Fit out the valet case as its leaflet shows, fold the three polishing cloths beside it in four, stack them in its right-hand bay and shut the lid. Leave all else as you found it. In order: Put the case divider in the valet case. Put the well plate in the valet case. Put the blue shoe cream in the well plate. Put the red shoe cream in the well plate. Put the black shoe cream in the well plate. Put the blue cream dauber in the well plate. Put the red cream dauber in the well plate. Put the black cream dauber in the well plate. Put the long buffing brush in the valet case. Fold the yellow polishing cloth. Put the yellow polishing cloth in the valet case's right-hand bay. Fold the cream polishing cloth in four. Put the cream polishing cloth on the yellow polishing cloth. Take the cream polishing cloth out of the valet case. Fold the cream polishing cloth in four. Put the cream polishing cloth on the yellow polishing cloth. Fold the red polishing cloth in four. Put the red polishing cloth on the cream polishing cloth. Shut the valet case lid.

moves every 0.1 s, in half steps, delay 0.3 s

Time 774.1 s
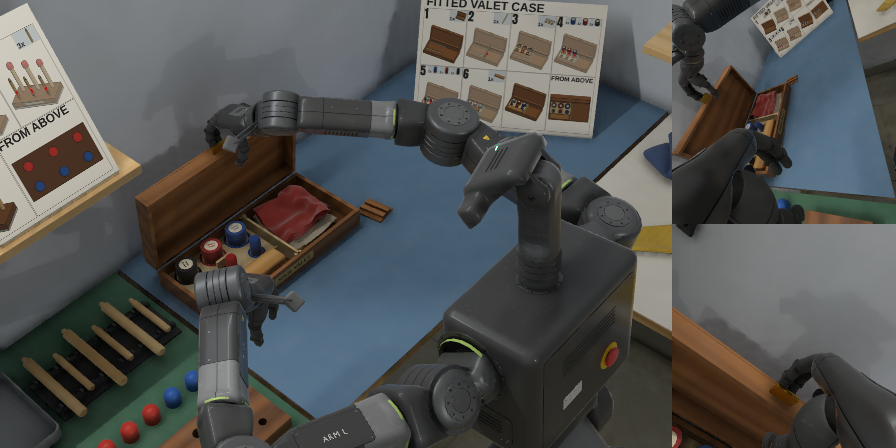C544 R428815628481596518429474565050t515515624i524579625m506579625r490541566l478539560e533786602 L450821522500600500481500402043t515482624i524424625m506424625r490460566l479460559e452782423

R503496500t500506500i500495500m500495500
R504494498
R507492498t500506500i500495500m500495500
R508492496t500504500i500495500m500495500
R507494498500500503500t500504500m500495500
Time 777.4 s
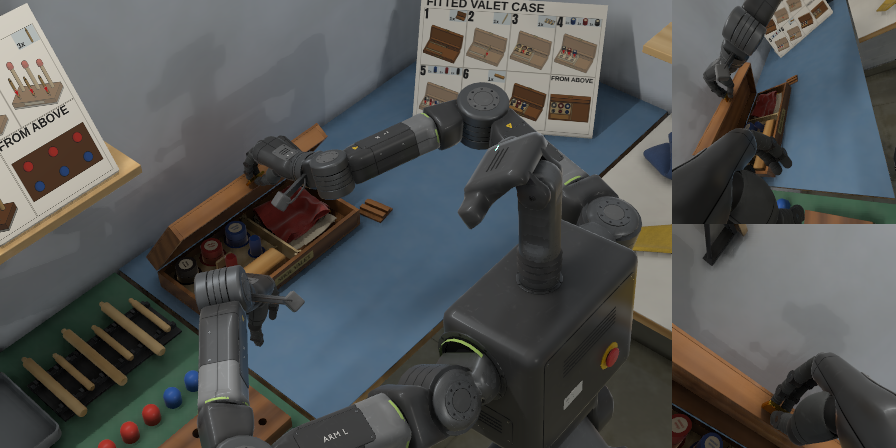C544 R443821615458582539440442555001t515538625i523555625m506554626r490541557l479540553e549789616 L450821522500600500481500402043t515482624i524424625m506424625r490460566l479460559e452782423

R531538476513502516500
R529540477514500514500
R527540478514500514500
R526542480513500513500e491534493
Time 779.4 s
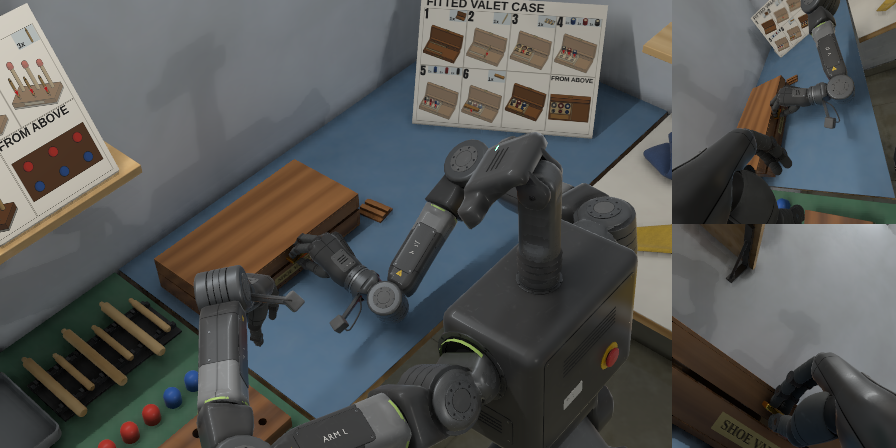C544 R460859599437550559463413534004t515534626i524553625m507553625r490543555l478542551e548820613 L450821522500600500481500402043t515482624i524424625m506424625r490460566l479460559e452782423

hold
hold
hold
Rt500514495i499498499m499495498 Lt500503500i500497500m500497500
R503500500t500505499i500499500m500498500 Lt500509500i500491500m500491500
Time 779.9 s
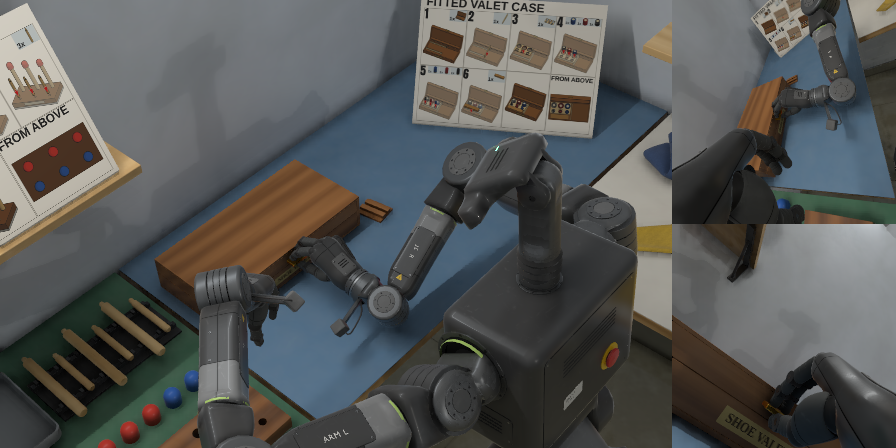C544 R460860598437549560464413533004t515534626i524553625m507554626r490543555l478542551e547821613 L450821522500600500481500402043t515482624i524424625m506424625r490460566l479460559e452782423

Rt500499500i500501500m500501500 Lt500514500i500486500m500486500
Rt500498500i500501500 Lt500517500i500483500m500484500
Rt500498500i500502500m500502500 Lt500516500i500483500m500483500
Rt500497500i500502500m500502500 Lt500516499i500484499m500483500
Rt500496500i500506500m500507500r500499502l500499501 Lm500489500
Rt500493499i501513500m500513499l501497503
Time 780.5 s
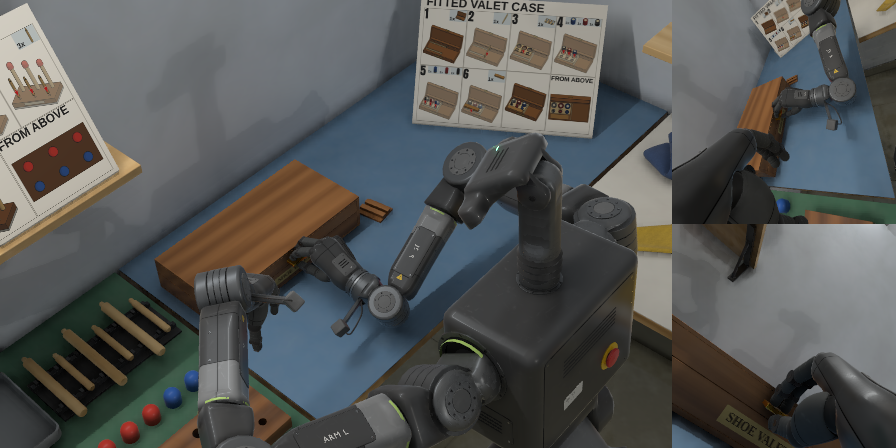C544 R460860598437550560463413533007t515533626i524555625m507555626r490543555l478542551e547821613 L450821522500600500481500402071t515496624i524410626m506410625r490460566l479460559e452782423

Rt500489499i500516500m500515499r500500505l501497506
Rt500486499i501515500m500516500r500499504l501499504 Lt500501500
Rt500484499i500522500m500521500r500499507l500500502
Rt500484499i500530499m499526500l500500502
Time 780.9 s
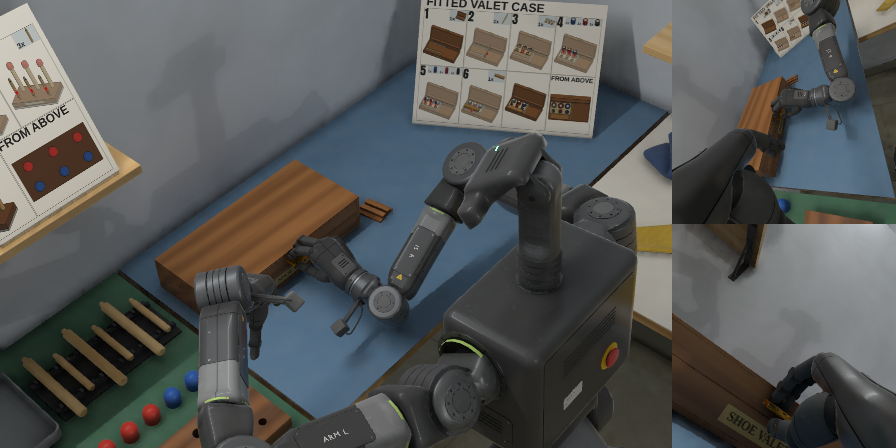C544 R460861598437550559463413534018t515528625i524561625m506562625r490542557l478541552e547821613 L450821522500600500481500402096t515511623i524394624m506394625r490460566l479460559e452782423

Rt500483500i499533498m499532499r500499503
Rt500483500i499538494m499533496r500500502
Rt500484499i499535490m500530494l501500502
R495502509t500489498i499521491m500524495r500500501
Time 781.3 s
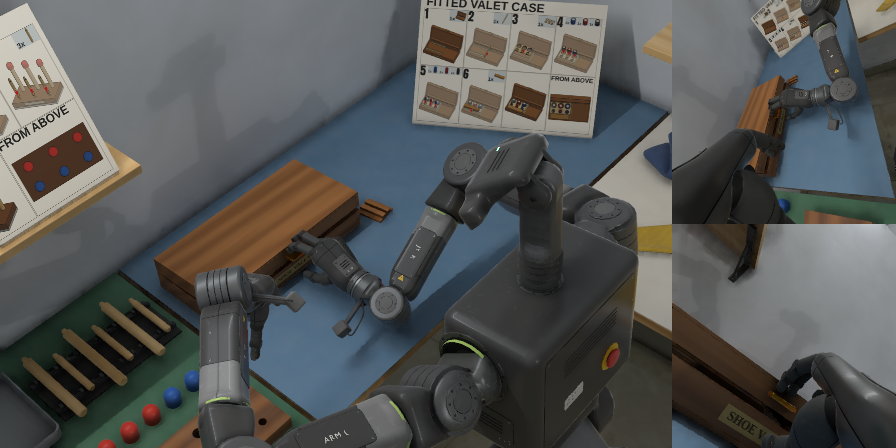C544 R461860597437550559463413533056t515510624i523579624m506582624r490541564l478539556e547821613 L450821522500600500481500402096t515512623i524394624m506394625r490460566l479460559e452782423

Ri501496503m500515499
Ri502488507m500506501l500500501
Ri502485508m500499503
R498502506497500498500i501485506m501491504
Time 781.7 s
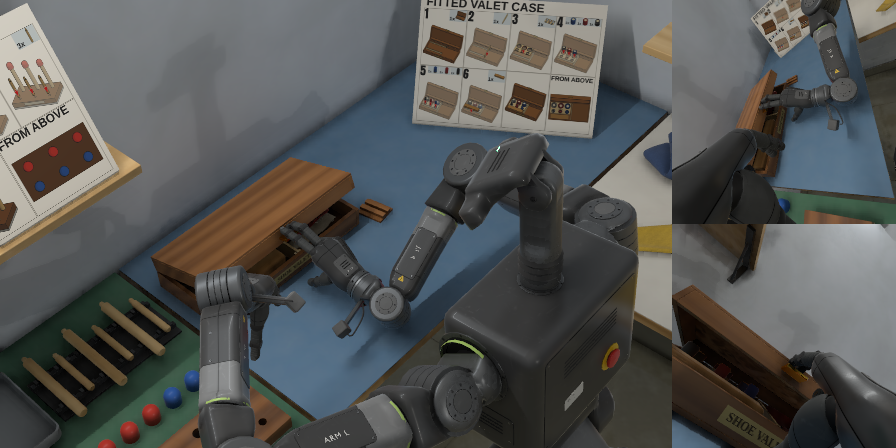C544 R461860598436549560464413533096t515490623i522622616m506620619r490540566l479539559e547821613 L450821522500600500481500402096t515512623i524394624m506394625r490460566l479460559e452782423

Ri500493502m501484505
Ri500498501m500485504
Rm500490502
hold
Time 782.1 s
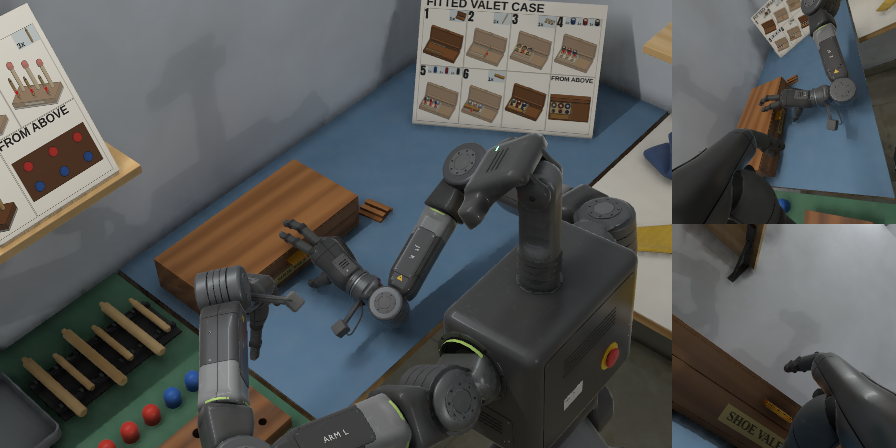C544 R460861598437550560463413533096t515488623i524607624m506623621r490540566l478539560e547821613 L450821522500600500481500402096t515512623i524394624m506394625r490460566l479460559e452782423

hold
hold
hold
hold
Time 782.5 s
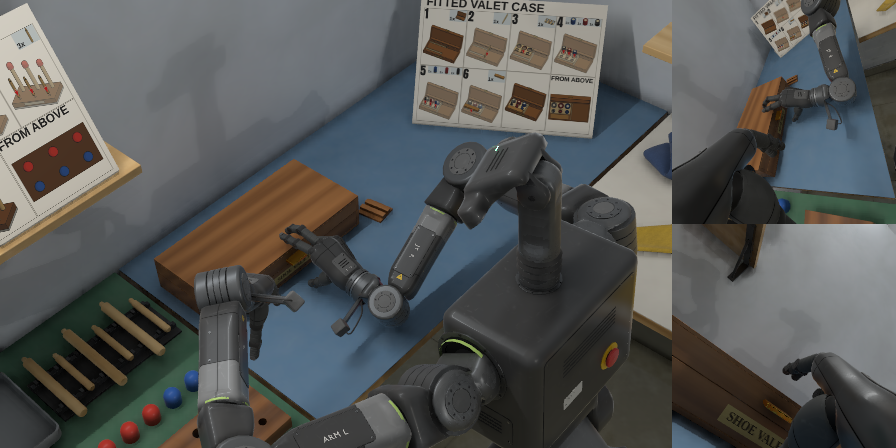C544 R460860598437550559463413534096t515488623i524605624m506607625r490540566l478539560e547821613 L450821522500600500481500402096t515512623i524394624m506394625r490460566l479460559e452782423

hold
R504498498
R509498495
R512498491
R514498488
R517498485
R522496485e507512501
R525490484497500498500e518514506
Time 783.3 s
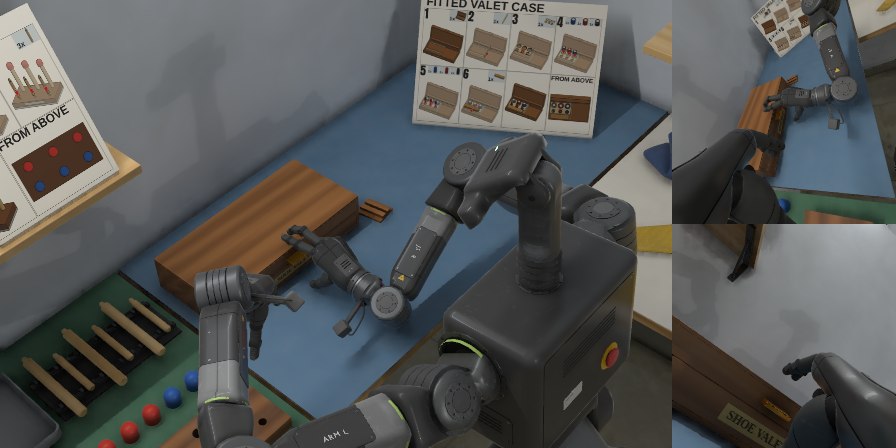C544 R462860597437550559463413534096t515488623i524605624m506607625r490540566l478539560e547821613 L450821522500600500481500402096t515512623i524394624m506394625r490460566l479460559e452782423

R528480487493500492500e521504512
R535468487489500489500e521486519
R544460489486500486500e523472523
R549452496480498480500e535458533
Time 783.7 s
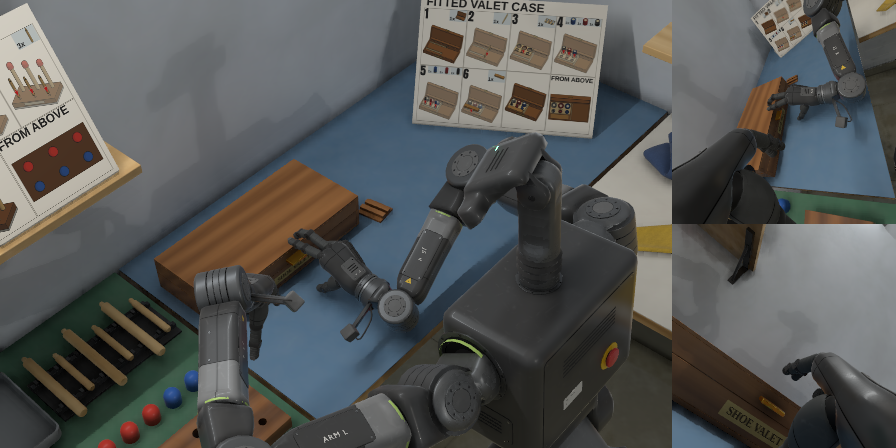C544 R465860594437551559462414534096t515488623i524605624m506607625r490540566l478539560e549823614 L450821522500600500481500402096t515512623i524394624m506394625r490460566l479460559e452782423

R551446507477498474500e549448538
R550444517475496470500e559444539
R548444520475496470500e563440537
R547446521475496470500
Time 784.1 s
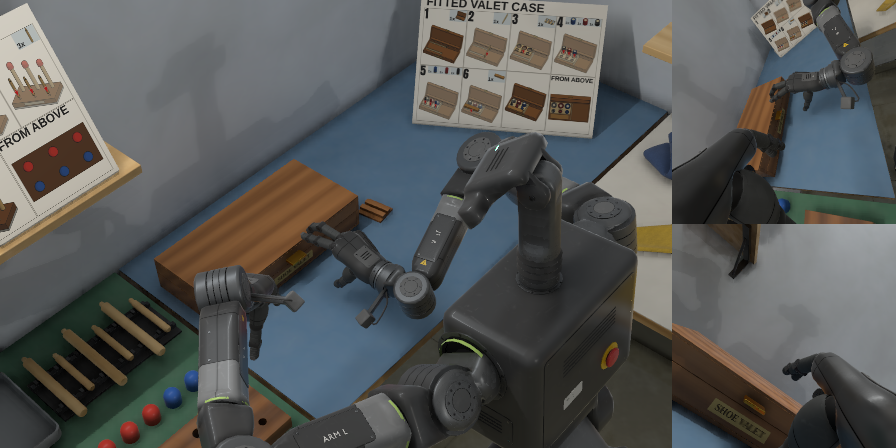C544 R474853592443563552453423543096t515488623i524605624m506607625r490540566l478539560e555818619 L450821522500600500481500402096t515512623i524394624m506394625r490460566l479460559e452782423

R545446523475496470500
R545446523475496470500
R544448522475496470500
R539454518477496474500e554452509
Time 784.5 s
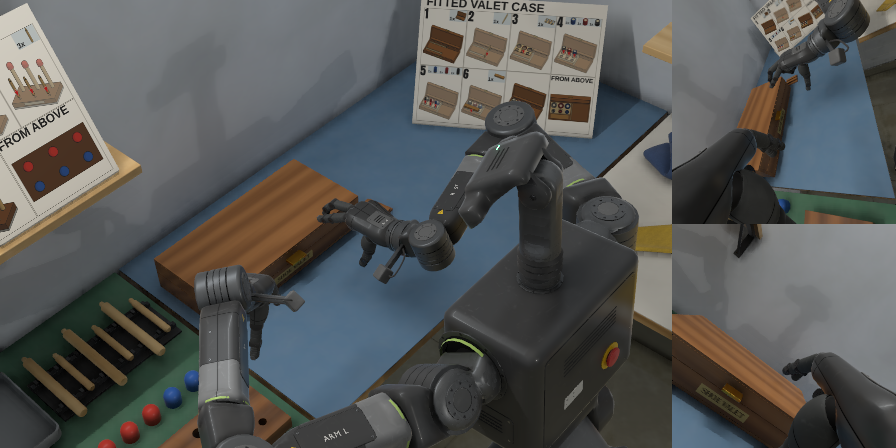C544 R484842595458582538437443553096t515488623i524605624m506607625r490540566l478539560e568806626 L450821522500600500481500402096t515512623i524394624m506394625r490460566l479460559e452782423

R533462516480496480500e546462506
R527470514485498483500e538470504
R520478510489498489500
R510488503
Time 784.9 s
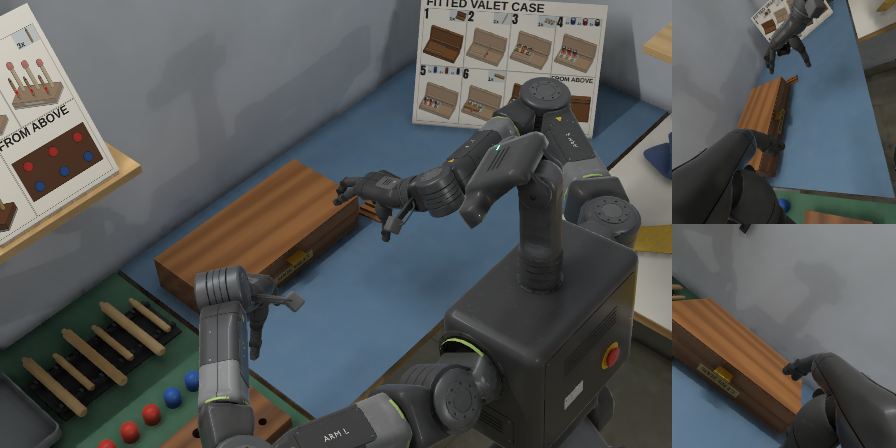C544 R493833599475594522426467559096t515488623i524605624m506607625r490540566l478539560e581796630 L450821522500600500481500402096t515512623i524394624m506394625r490460566l479460559e452782423

R506496502498500496500
hold
R500498500500500500500
hold
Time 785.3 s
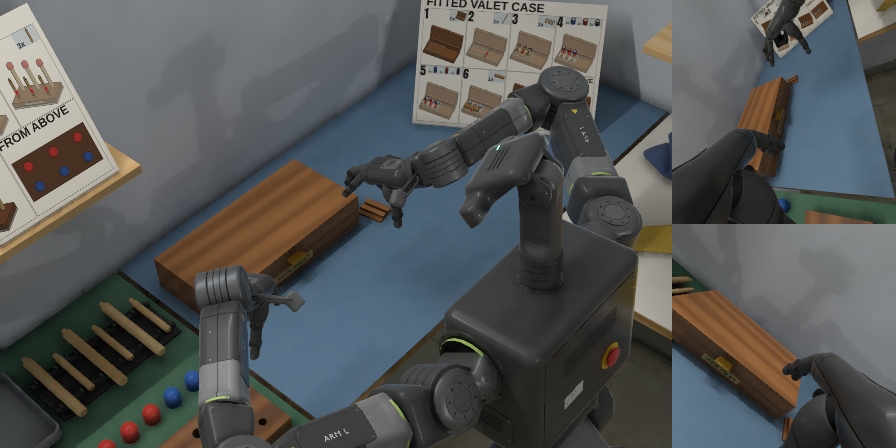C544 R498828601483598513423478560096t515488623i524605624m506607625r490540566l478539560e587791630 L450821522500600500481500402096t515512623i524394624m506394625r490460566l479460559e452782423

hold
hold
hold
hold
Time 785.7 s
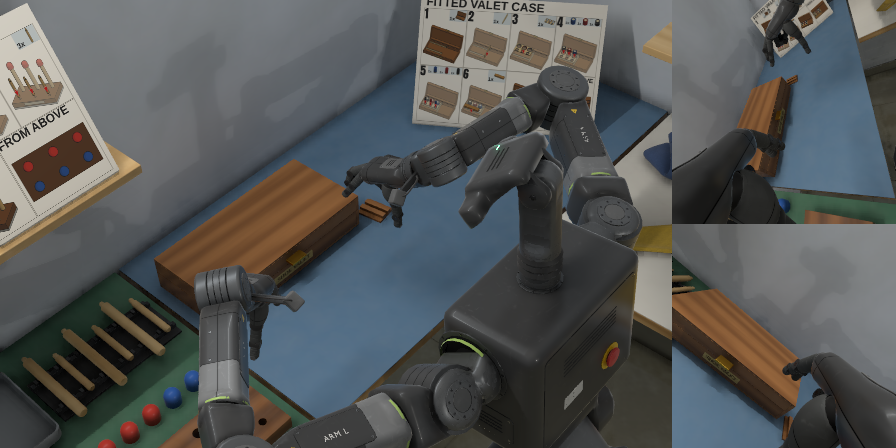C544 R497828601484598513423479560096t515488623i524605624m506607625r490540566l478539560e586791630 L450821522500600500481500402096t515512623i524394624m506394625r490460566l479460559e452782423

hold
hold
hold
hold
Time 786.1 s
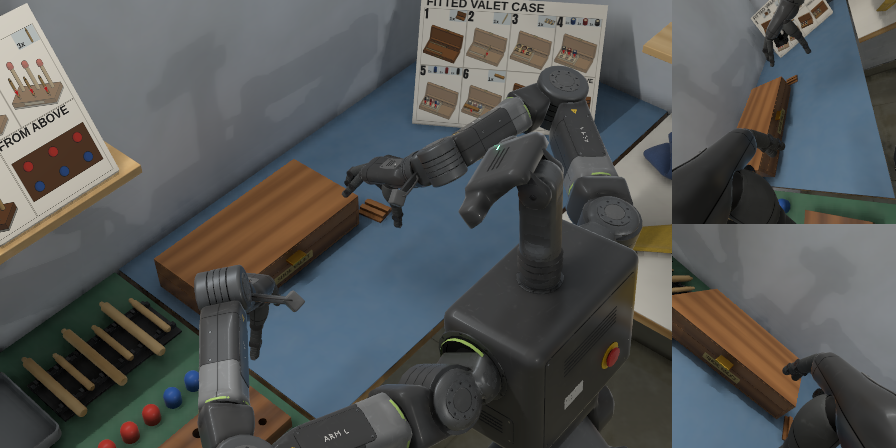C544 R497828601484598513423479560096t515488623i524605624m506607625r490540566l478539560e586791630 L450821522500600500481500402096t515512623i524394624m506394625r490460566l479460559e452782423

hold
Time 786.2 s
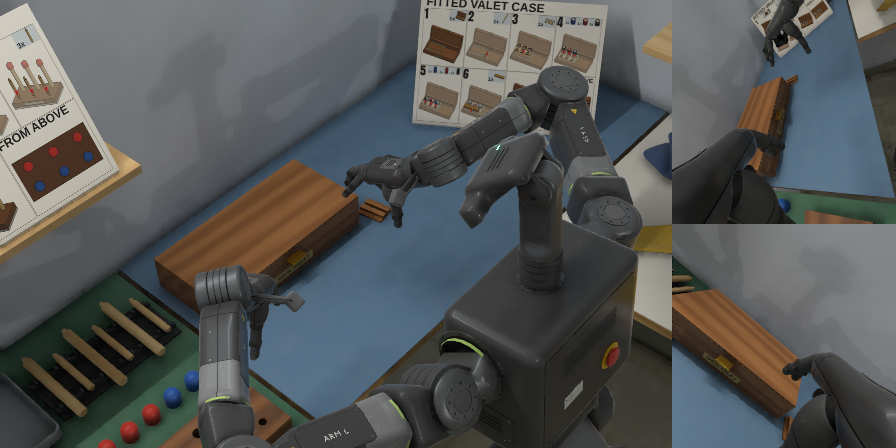C544 R497828601484598513423479560096t515488623i524605624m506607625r490540566l478539560e586791630 L450821522500600500481500402096t515512623i524394624m506394625r490460566l479460559e452782423

hold
hold
hold
hold
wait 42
done
